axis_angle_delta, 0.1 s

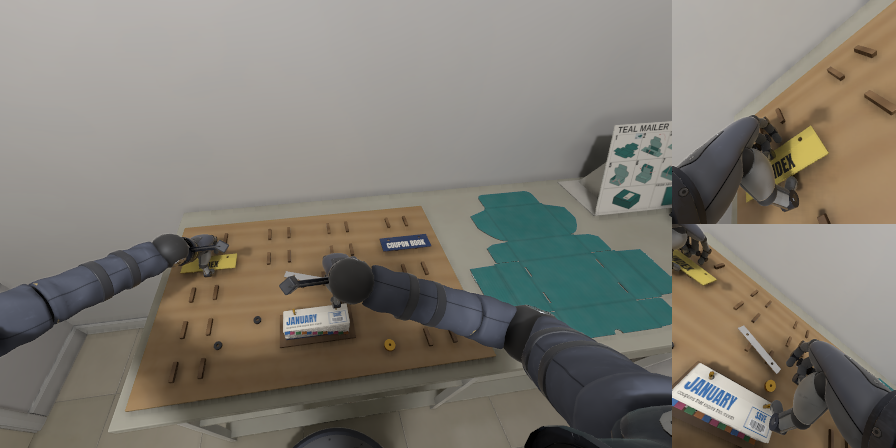R 456 -45 972, -1 3 -100, 100 0 -1, 36, tips 15 12 113, 15 83 114, 6 43 74, -10 40 66, -22 39 59. L 636 282 883, 0 0 -100, -100 0 0, 37, tips 15 -11 113, 15 -83 114, 6 -43 74, -10 -41 66, -22 -39 59. Base. Camera 129 -11 1550, 67 -9 -73, -13 -99 0

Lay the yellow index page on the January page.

right position: 3.2 -4.3 -0.5; rotation: -0.75 -0.66 0.09 0.4; thumb: 0.0 0.0 0.0; index: 0.0 0.1 0.1; middle: 0.0 0.0 0.0; ring: 0.0 0.0 0.0; little: 0.0 0.1 0.0
left position: 0.0 -0.1 -0.6; rotation: -0.02 -0.98 0.19 0.1; gripper: 2.9; thumb: 0.1 -0.5 -0.6; index: 0.1 0.5 -0.6; middle: 0.0 0.0 -0.1; ring: 0.0 0.0 -0.1; little: 0.0 0.0 -0.1
base: 0.0 0.0 0.0
